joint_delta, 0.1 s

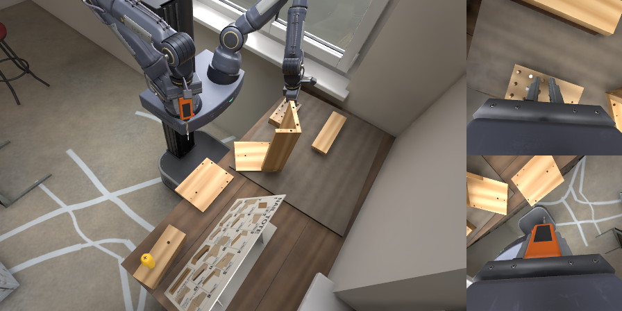R joints 12 -29 10 124 -15 83 29, 211 -275 320, 0 1 -100, -50 -87 -1, 42. L joints 19 32 23 125 -88 36 93, 434 226 88, 32 10 -94, 31 -95 1, 19. Torso joints 589. Base. Camera 653 -681 970, -26 47 -84, 79 60 9

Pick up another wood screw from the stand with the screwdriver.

R512458389471448536376490 L500500500500499500501500 B500500500
